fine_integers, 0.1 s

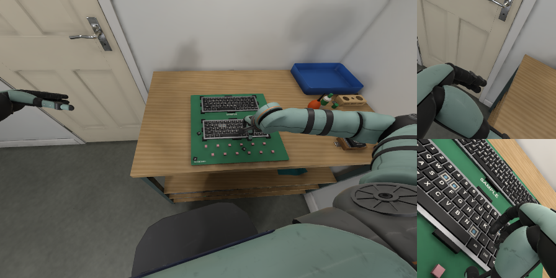R 421 -278 861, -11 2 -99, 97 -21 -11, 33, tips 13 7 95, 13 69 93, 6 37 62. L 468 239 1101, 27 -78 -57, -79 -52 33, 81, tips 13 10 103, 18 -89 104, 3 -89 105. Camera 130 -21 1359, 51 -16 -84, -26 -97 3
42084,-27758,86132,-23802,-19154,1039,3307,1314,738,9456,1266,6921,9338,567,3690,6187,46789,23946,110115,21123,-9241,8224,8060,1270,1026,10333,1783,-8899,10428,340,-8948,10526

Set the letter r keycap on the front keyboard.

40553,-27215,86661,-24673,-18300,796,2054,1358,1714,9081,1375,5992,9171,568,3699,6187,46483,24038,110221,21115,-9241,8258,8060,1267,1024,10334,1784,-8896,10429,340,-8945,10527
